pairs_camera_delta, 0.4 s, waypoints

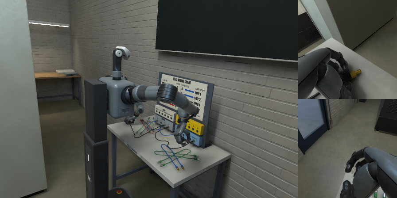R 235 285 1170, 39 92 -2, -78 31 -54, 8, tips 17 29 108, 25 63 109, 6 44 75, -13 40 67. L -210 263 1981, -11 83 55, 96 -5 27, 11, tips 18 -27 107, 26 -65 108, 6 -44 75, -13 -40 66. Base. Camera 807, 6 -96 -27

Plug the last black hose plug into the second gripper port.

R: position x=+0 y=+0 z=+0 grip=+1 thumb thumb_x=+0 thumb_y=-1 thumb_z=+0 index index_x=+0 index_y=+0 index_z=+0 middle middle_x=+0 middle_y=+0 middle_z=-1 ring ring_x=+0 ring_y=+0 ring_z=+0 | L: position x=-1 y=-1 z=+0 rotation rx=+0.0 ry=-0.1 rz=+0.3 grip=-7 thumb thumb_x=+0 thumb_y=-3 thumb_z=+0 index index_x=+0 index_y=+7 index_z=+1 middle middle_x=+0 middle_y=+0 middle_z=-1 ring ring_x=+0 ring_y=+0 ring_z=+0 | base forward=+0 left=+0 turn_left=+0.0
